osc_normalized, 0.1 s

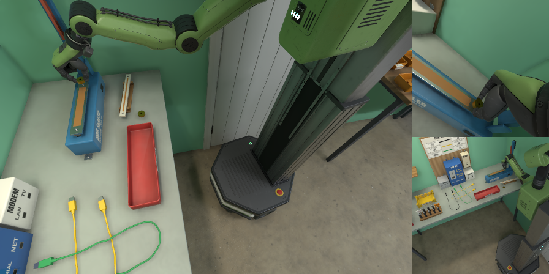R 703 -299 938, -2 -13 -99, 98 -17 0, 11, tips 14 27 125, 15 61 126, 7 44 65, -10 42 57. Base. Camera 514 355 1419, -23 -50 -84, -93 36 4

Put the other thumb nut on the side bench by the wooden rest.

[-0.038, 0.023, 0.012, 0.011, -0.004, -0.006, 1.00, 0.004, -0.022, 0.010, -0.004, 0.021, 0.010, 0.000, 0.007, -0.011, 0.000, 0.006, -0.006, 0.000, 0.000, 0.000]
